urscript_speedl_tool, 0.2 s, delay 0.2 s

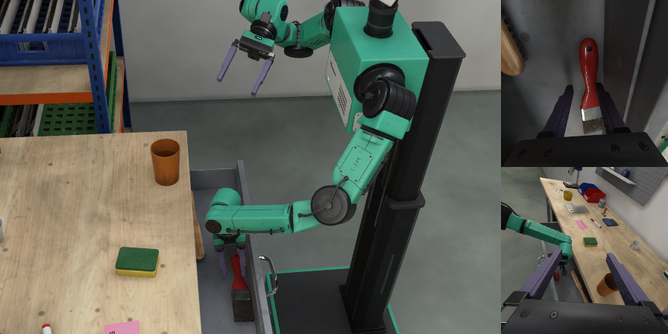R 9 845 1246, -38 44 -81, -93 -16 34, 80. L 17 1299 1018, 12 98 -15, 99 -10 13, 40. Camera 1323, 3 67 74, 100 -5 0

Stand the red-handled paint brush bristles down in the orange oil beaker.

speedl(in_tool([0.000, 0.000, 0.000, 0.00, 0.00, 0.00]), a=5) # right
rq_move(0) # right
speedl(in_tool([0.000, 0.000, 0.000, -0.01, 0.02, 0.02]), a=5) # left
rq_move(252) # left
